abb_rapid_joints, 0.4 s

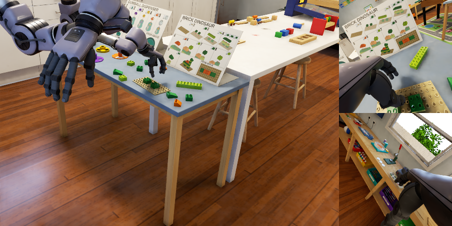R joints 40 -4 75 -51 -107 67, 574 -363 346, -3 -14 -99, 9 -99 14, 96, tips 15 -12 123, 26 105 124, 5 106 125, -16 106 122, -40 102 103. L joints -11 14 93 -24 -67 91, 386 447 64, 18 -4 -98, -24 -97 -1, 52, tips 14 -12 124, 23 -80 125, 5 -80 125, -11 -40 64, -27 -38 57. Torso joints 621. Base. Camera 1041 -899 677, -34 80 -49, 90 42 6
T_ROB_R: MoveAbsJ [40.0,-4.0,75.3,-50.9,-107.0,67.2], vmax, fine, tool0;
T_ROB_R: g_MoveTo 96.0;
T_ROB_R: Set_thumb [15.0,-12.1,123.1];
T_ROB_R: Set_index [25.9,105.4,124.4];
T_ROB_R: Set_middle [5.0,106.3,125.3];
T_ROB_R: Set_ring [-16.1,106.2,121.7];
T_ROB_R: Set_little [-39.7,102.0,103.2];
T_ROB_L: MoveAbsJ [-11.4,13.5,93.0,-24.0,-66.8,91.1], vmax, fine, tool0;
T_ROB_L: g_MoveTo 52.4;
T_ROB_L: Set_thumb [14.5,-12.3,124.3];
T_ROB_L: Set_index [23.5,-79.8,125.5];
T_ROB_L: Set_middle [5.0,-79.6,125.0];
T_ROB_L: Set_ring [-11.4,-40.4,63.8];
T_ROB_L: Set_little [-27.2,-38.2,56.8];
Set_torso [620.6];
Set_base [0.0,0.0,0.0];

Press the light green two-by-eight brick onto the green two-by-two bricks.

T_ROB_R: Set_thumb [15.0,-12.0,123.1];
T_ROB_L: MoveAbsJ [2.6,12.9,77.6,-27.0,-68.9,104.9], vmax, fine, tool0;
T_ROB_L: g_MoveTo 52.6;
T_ROB_L: Set_thumb [14.5,-12.9,124.3];
T_ROB_L: Set_index [23.4,-80.5,125.5];
T_ROB_L: Set_middle [5.0,-80.1,124.9];
T_ROB_L: Set_ring [-11.4,-40.2,66.2];
T_ROB_L: Set_little [-27.1,-37.8,59.4];
Set_base [-0.1,0.1,0.0];
